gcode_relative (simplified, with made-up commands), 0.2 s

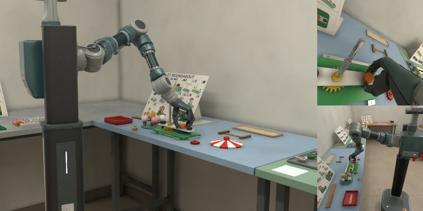R 18 -593 56, 0 -1 -100, -21 -98 1, 33, tips 15 22 124, 24 69 126, 7 71 125, -10 40 66, -21 39 60. Base. Camera -1556 307 424, 89 -44 -15, -44 -90 0

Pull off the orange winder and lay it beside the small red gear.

G91 G1 X0.0 Y0.0 Z0.0 A0.0 B0.0 C0.0 S13.8
M100 (thumb) 0.1 3.0 0.0
M100 (index) 0.0 -3.3 0.0
M100 (middle) 0.4 -3.4 0.0
